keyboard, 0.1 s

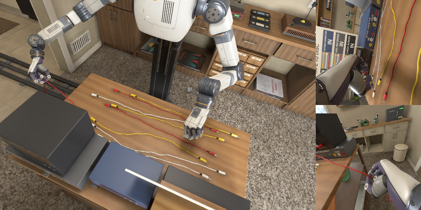R -523 746 679, 61 68 -40, -55 0 -84, 0, tips 17 42 107, 19 51 108, 7 45 63, -10 43 56, -22 42 51. L 233 671 356, 33 85 -41, 78 0 62, 5, tips 18 -33 106, 18 -62 108, 6 -43 74, -10 -40 66, -21 -39 59. Camera 1572, 8 79 61, 99 -10 0

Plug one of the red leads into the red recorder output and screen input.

R> a1 r15 w2 q1
